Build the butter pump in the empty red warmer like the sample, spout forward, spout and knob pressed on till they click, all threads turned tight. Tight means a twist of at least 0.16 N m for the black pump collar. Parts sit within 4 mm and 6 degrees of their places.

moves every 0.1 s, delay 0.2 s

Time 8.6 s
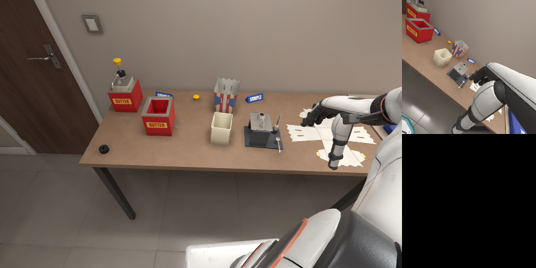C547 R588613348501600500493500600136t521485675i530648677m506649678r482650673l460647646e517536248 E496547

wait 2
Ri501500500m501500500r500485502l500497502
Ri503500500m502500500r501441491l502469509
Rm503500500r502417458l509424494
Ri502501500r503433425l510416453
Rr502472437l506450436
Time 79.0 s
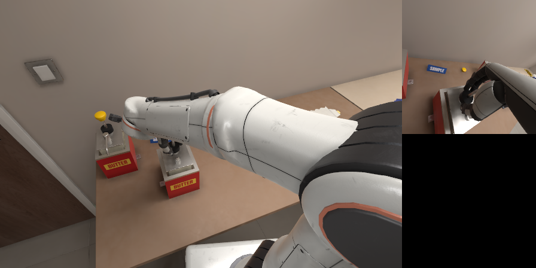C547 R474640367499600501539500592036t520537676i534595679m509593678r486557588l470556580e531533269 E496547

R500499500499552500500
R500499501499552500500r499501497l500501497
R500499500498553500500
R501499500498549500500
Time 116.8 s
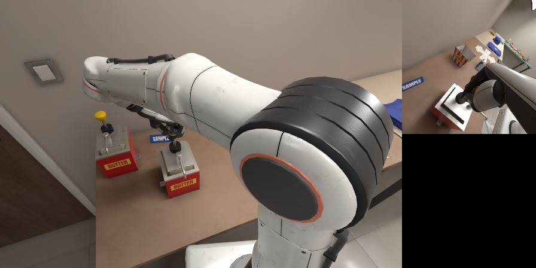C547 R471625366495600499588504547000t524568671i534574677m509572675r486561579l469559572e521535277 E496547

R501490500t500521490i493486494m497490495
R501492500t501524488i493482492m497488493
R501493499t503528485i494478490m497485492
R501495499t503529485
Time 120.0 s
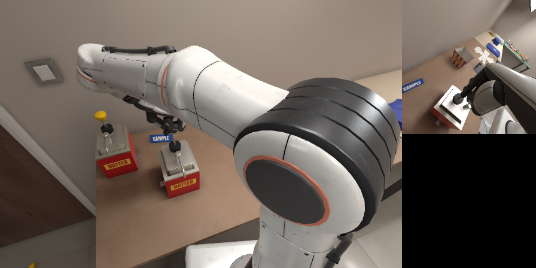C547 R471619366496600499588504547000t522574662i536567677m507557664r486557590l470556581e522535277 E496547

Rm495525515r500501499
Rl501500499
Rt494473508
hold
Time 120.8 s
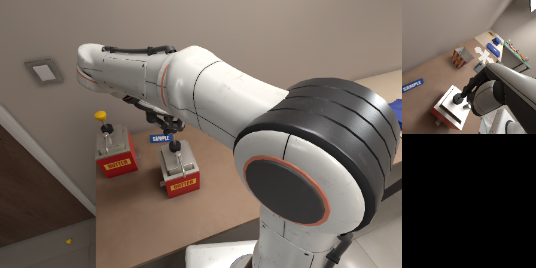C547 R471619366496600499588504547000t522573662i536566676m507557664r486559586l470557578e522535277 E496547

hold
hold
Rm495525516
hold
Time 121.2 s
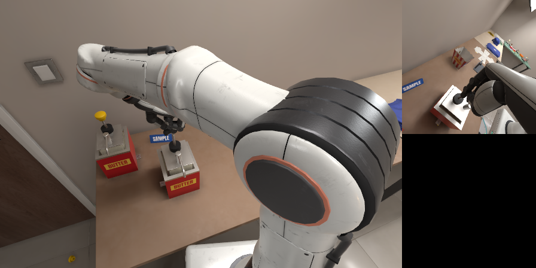C547 R471619366496600499588504547000t522573662i535566676m507557664r486559586l470557578e522535277 E496547

Rt494473508
hold
hold
hold
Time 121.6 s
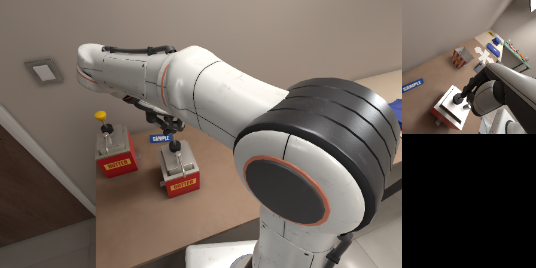C547 R471619366496600499588504547000t522573663i535566676m507556664r486559586l470557578e522535277 E496547

hold
hold
Rm495525516
hold
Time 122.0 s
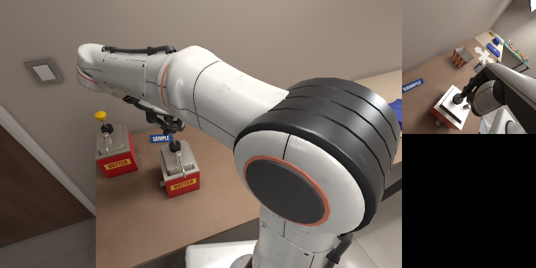C547 R471619366496600499588504547000t522573663i535566676m507556664r486559586l470557578e522535277 E496547

hold
hold
hold
hold
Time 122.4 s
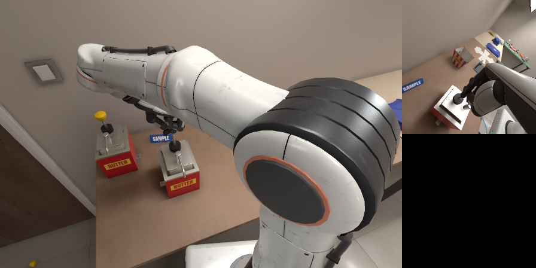C547 R471619366496600499588504547000t522572663i535566676m507555665r486559586l470557578e522535277 E496547

E502502
E516519
E540546
E563571
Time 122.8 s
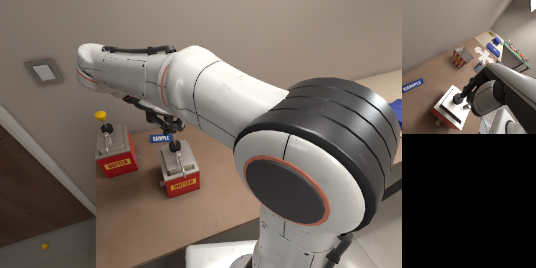C547 R472619366496600499588504547000t522572663i535566676m507555665r486559586l470557578e522535277 E496547

E570579
E556564
hold
R501499499
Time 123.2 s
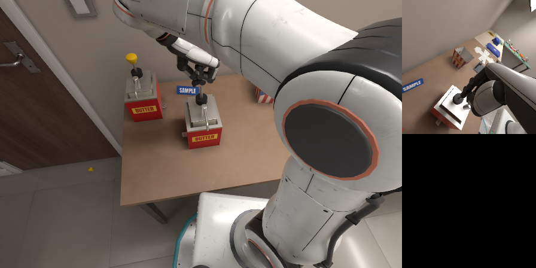C561 R501615372496600500596504527000t522572663i535566676m507555665r486559586l470557578e531531274 E508561

hold
hold
Rm495525516
hold
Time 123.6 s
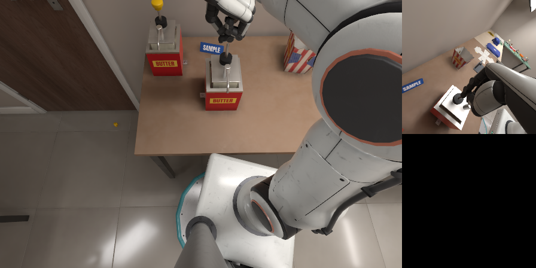C568 R516613373496600501599504516000t522572663i535566676m507555665r486559586l470557578e535529272 E515569

hold
hold
hold
hold
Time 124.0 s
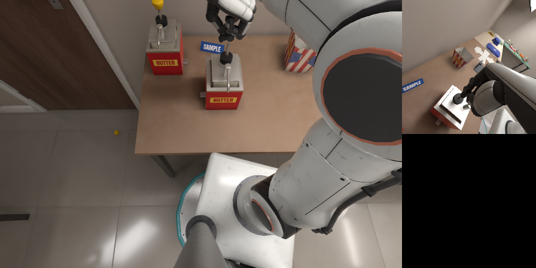C569 R517613373496600501599504516000t522572663i535566676m507555665r486559586l470557578e535529272 E515569

hold
hold
hold
hold
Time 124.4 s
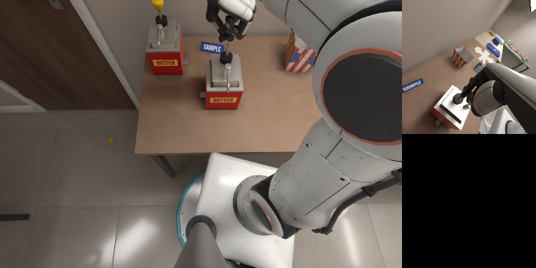C569 R517613373496600501599504516000t522572663i535566676m507555665r486559586l470557578e535529272 E515569

hold
hold
hold
hold
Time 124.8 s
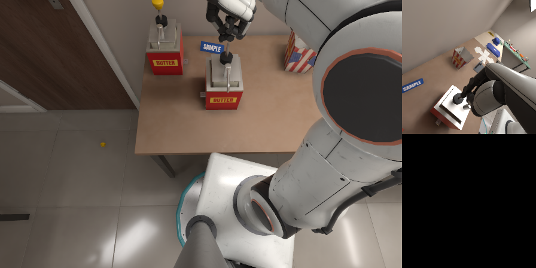C569 R517613373496600501599504516000t522572663i535566676m507555665r486559586l470557578e535529272 E515569

hold
hold
hold
hold
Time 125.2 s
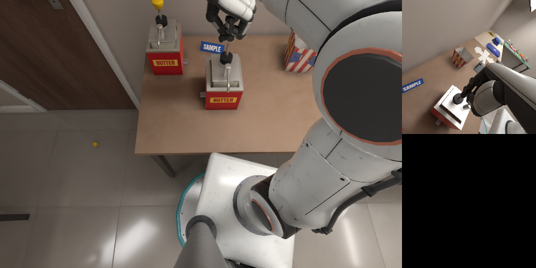C569 R517613373496600501599504516000t522572663i536566676m507555665r486559586l470557578e535529272 E515569

hold
hold
hold
hold
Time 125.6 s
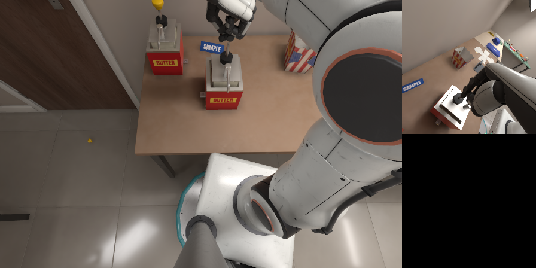C569 R517613373496600501599504516000t522572663i536566676m507555665r486559586l470557578e535529272 E515569

hold
hold
Rm495525516
hold
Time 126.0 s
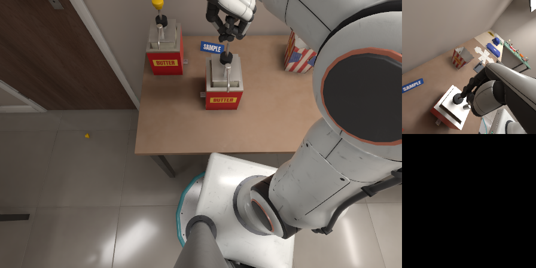C569 R517613373496600501599504516000t522572663i536566676m507555665r486559586l470557578e535529272 E515569

hold
hold
hold
hold
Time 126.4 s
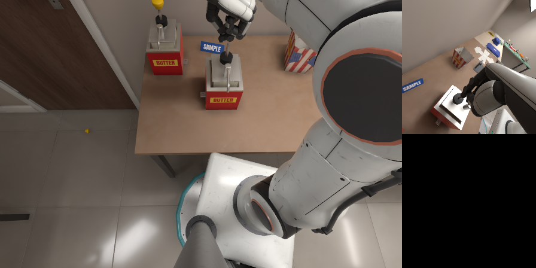C569 R517613373496600501599504516000t522572663i536566676m507554665r486559586l470557578e535529272 E515569

hold
hold
hold
hold
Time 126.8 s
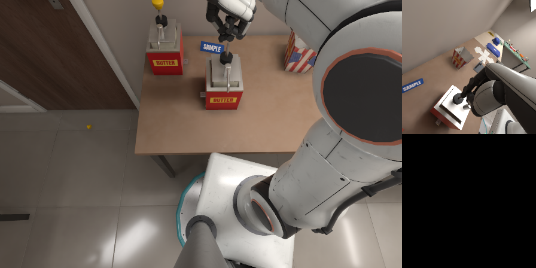C569 R517613373496600501599504516000t522572663i536566676m507554665r486559586l470557578e535529272 E515569

hold
hold
hold
hold
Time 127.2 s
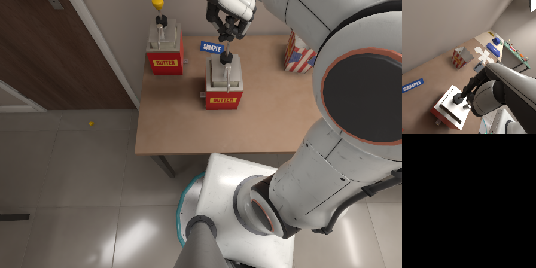C569 R517613373496600501599504516000t522572663i536566676m507554665r486559586l470557578e535529272 E515569

hold
hold
hold
hold
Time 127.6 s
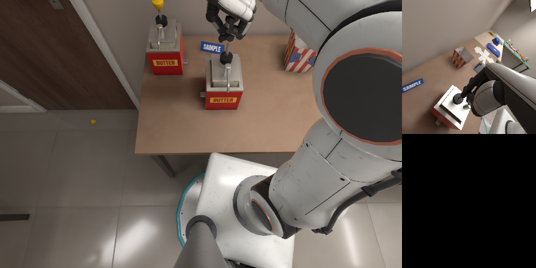C569 R517613373496600501599504516000t522572663i536566676m507554665r486559586l470557578e535529272 E515569

hold
hold
hold
hold
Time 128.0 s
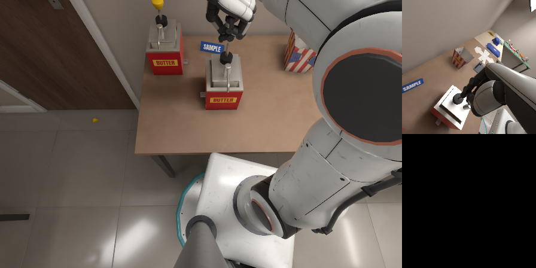C569 R517613373496600501599504516000t522572663i536566676m507554665r486559586l470557578e535529272 E515569

hold
hold
hold
hold
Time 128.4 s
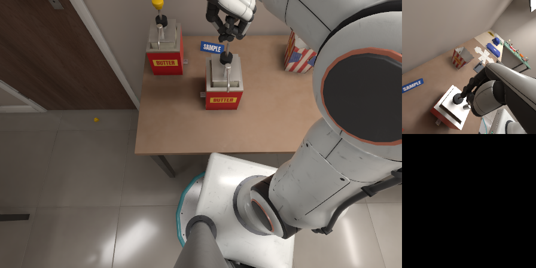C569 R517613373496600501599504516000t522572663i536566676m507554665r486559586l470557578e535529272 E515569

hold
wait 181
E507499
E525498
E552496
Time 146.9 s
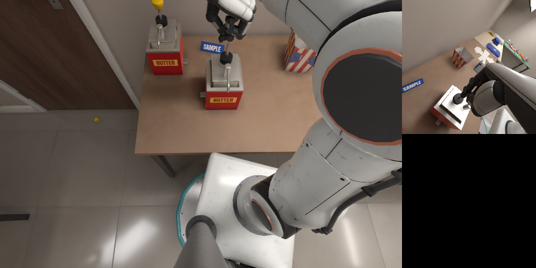C569 R517613373496600501599504516000t522572663i536566676m507554665r486559586l470557578e535529272 E515569

E582493
E610490
R501499499 E633488
E650487
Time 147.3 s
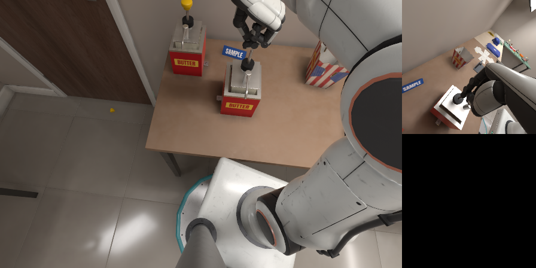C568 R542613367496600501600504497000t522572663i536566676m507554665r486559586l470557578e541529264 E526568

E661486
E664486
E660486
E648487
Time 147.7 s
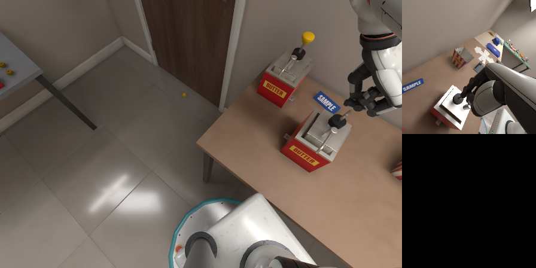C565 R610614316497600504580504440000t522572663i536566676m507554665r486559586l470557578e550530233 E561565

E629489
E605491
E576493
E545496
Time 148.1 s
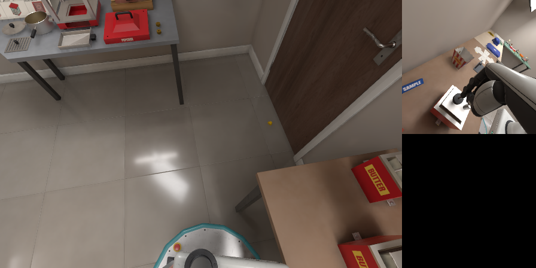C561 R636614229500600504525504403000t522572663i536566676m507554665r486559586l470557578e537531201 E599561

hold
hold
hold
hold
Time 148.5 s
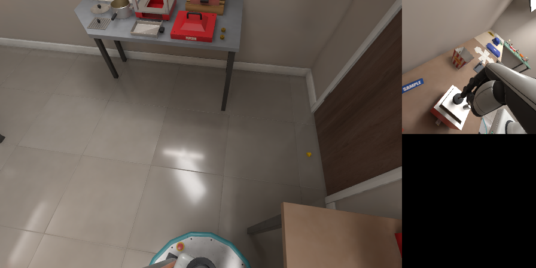C560 R630615193501600504499504400000t522572663i536566676m507554665r486559586l470557578e527531192 E615560

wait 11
E497500
E485500
E464500
E438500
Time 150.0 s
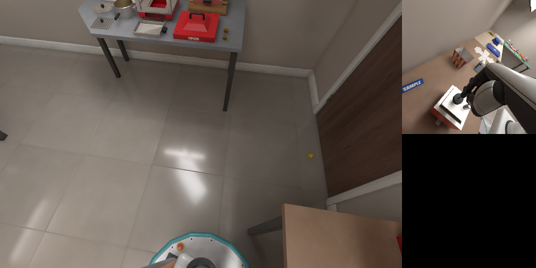C560 R630615193501600504499504400000t522572663i536566676m507554665r486559586l470557578e527531192 E615560

E411500
E387500
E365500
E348500
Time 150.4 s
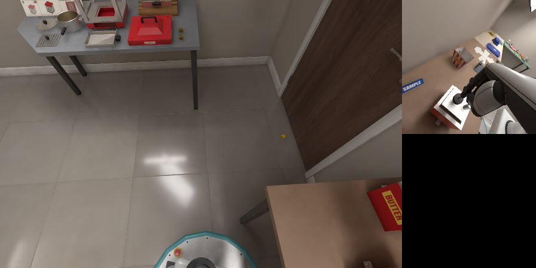C560 R636615231500600504527504404000t522572663i536566676m507554665r486559586l470557578e538531202 E598560

E335500
E327500
E327500
E332500
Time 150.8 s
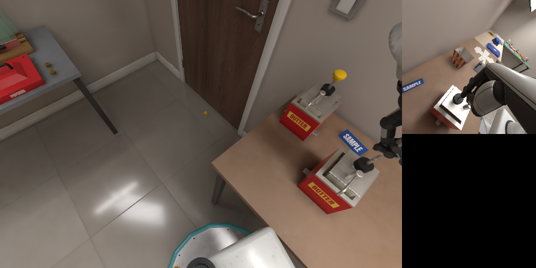C560 R608615317497600504581504441000t522572663i536566676m507554665r486559586l470557578e550531233 E560560

E341500
E354500
E373500
E396500
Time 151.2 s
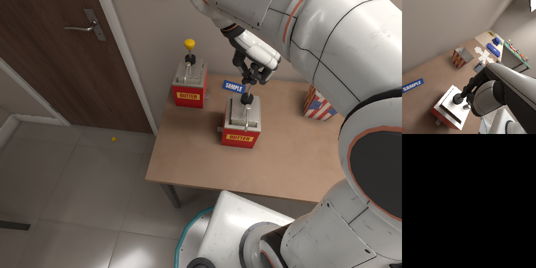C560 R536615366496600501600504502000t522572663i536566676m507554665r486559586l470557578e540531264 E523560

E423500
E452500
hold
hold
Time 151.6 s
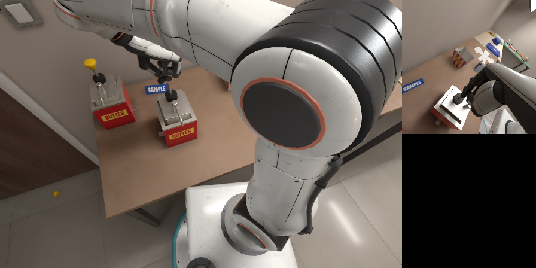C560 R465615367496600499586504552000t522572663i536566676m507554665r486559586l470557578e519531281 E493560

hold
hold
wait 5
B499501500
B493504500
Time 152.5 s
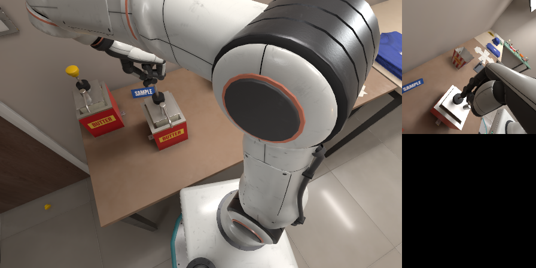C560 R457615365496600499583504556000t522572663i536566676m507554665r486559586l470557578e517531282 E490560

B484510500
B474518500
B465524500
B458528500
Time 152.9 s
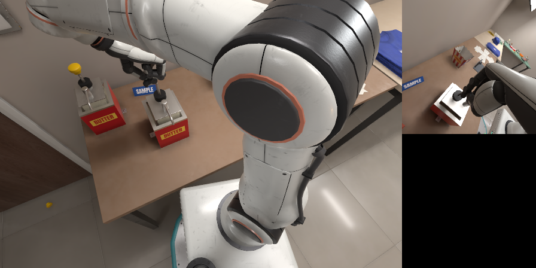C560 R457615365496600498583505556000t522572663i536566676m507554665r486559586l470557578e517531283 E490560

B454531500
B450534500
B447536500
B446536500
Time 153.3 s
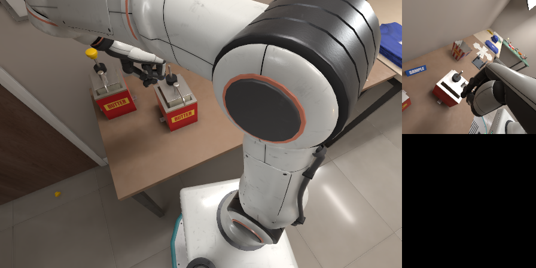C560 R457615365496600499583504556000t522572663i536566676m507554665r486559586l470557578e518531285 E490560

B448535500
B452532500
B458528501
B465524501
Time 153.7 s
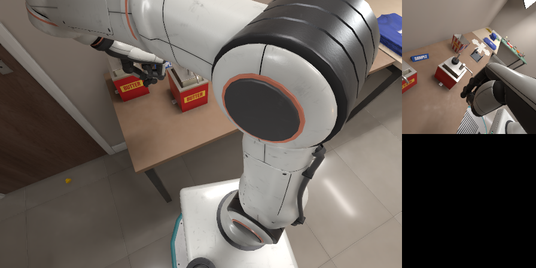C560 R457615365496600499583504556000t522572663i536566676m507554665r486559586l470557578e518531285 E490560

B473519500
B482512500
B492505500
B498505501
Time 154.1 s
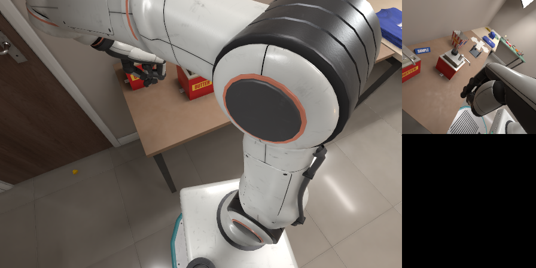C560 R458615366496600499583504556000t522572663i536566676m507554665r486559586l470557578e518531283 E490560

B499511504
B497521508
B496530511
B494538514
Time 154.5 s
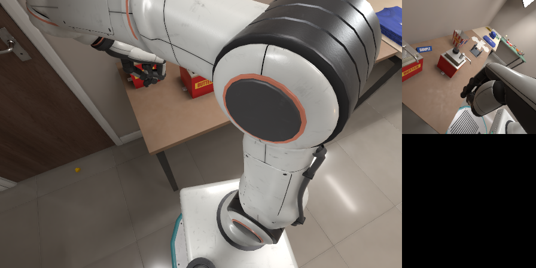C560 R457615365495600499583505556000t522572663i536566676m507554665r486559586l470557578e517531282 E490560

B493546518
B492552520
B491557522
B490562524
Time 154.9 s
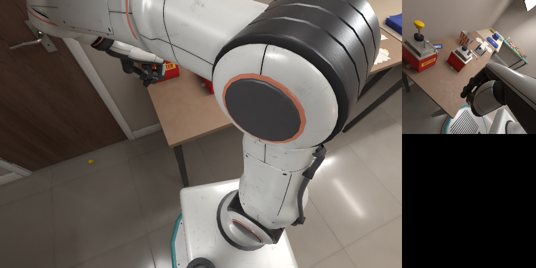C560 R457615365495600499583505556000t522572663i536566676m507554665r486559586l470557578e520531283 E490560

B490566525
B490567525
B490566525
B489565525
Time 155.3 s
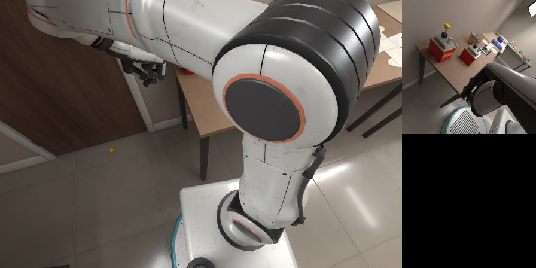C560 R457615365496600499583504556000t522572663i536566676m507554665r486559586l470557578e521531283 E490560

B490563525
B490561524
B491556522
B492549519
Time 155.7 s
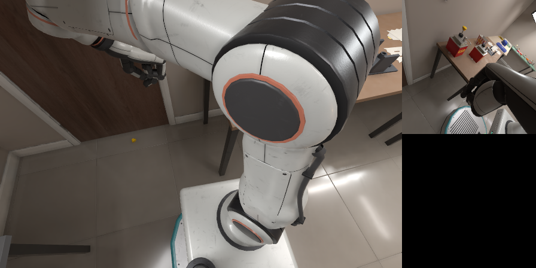C560 R457615365496600499583504556000t522572663i536566676m507554665r486559586l470557578e520531283 E490560

B494542516
B495534513
B497526510
B498517507
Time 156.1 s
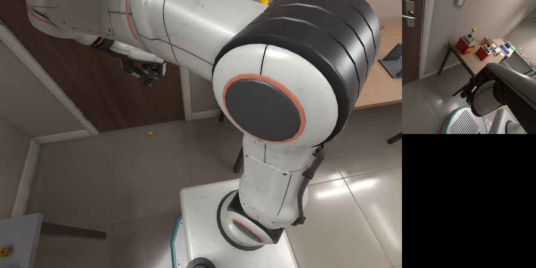C560 R458615365496600499583504556000t522572663i536566676m507554665r486559586l470557578e519531283 E490560

B499508503
B503503502
B511503504
B520506507
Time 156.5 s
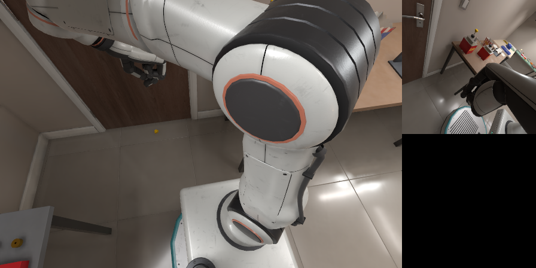C560 R458615365496600499583504556000t522572663i536566676m507554665r486559586l470557578e517531282 E490560

B529510511
B537513514
B544515517
B549517520
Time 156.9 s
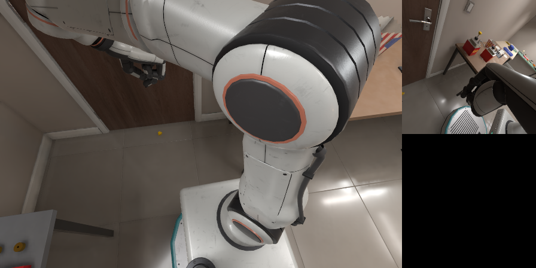C560 R457615365496600499583504556000t522572663i536566676m507554665r486559586l470557578e516531282 E490560

B555520522
B559521523
B563522525
B563522525
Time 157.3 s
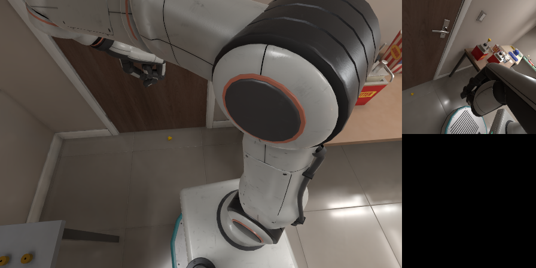C560 R457615365496600499583504556000t522572663i536566676m507554665r486559586l470557578e517531282 E490560

B564523525
B562522524
Ri503509503 B561522524
B557521523
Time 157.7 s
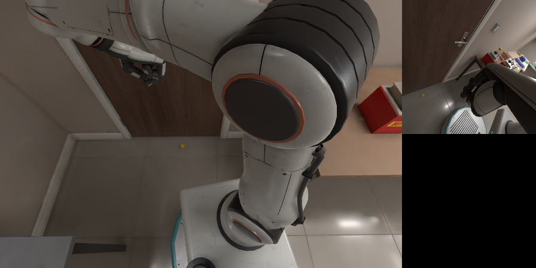C560 R457615365496600499583504556000t522572663i536566676m507554665r486559586l470557578e519531279 E490560

B553519521
B547516519
B540514516
B533511513
